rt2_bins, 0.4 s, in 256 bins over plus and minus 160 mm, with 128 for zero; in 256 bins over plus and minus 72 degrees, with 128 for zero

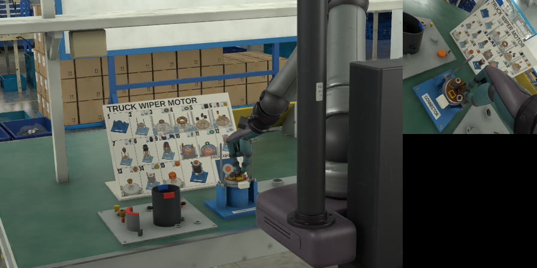R 574 0 111, 6 -5 -100, 90 43 3, 0, tips 15 36 124, 16 54 126, 7 45 63, -10 43 56, -22 42 50. Base. Camera -1074 771 662, 90 -36 -24, -38 -93 -3

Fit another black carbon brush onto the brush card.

0 128 128 126 128 128 128 255 128 128 128 128 128 128 128 128 128 128 128 128 128 128 128 128 128 128
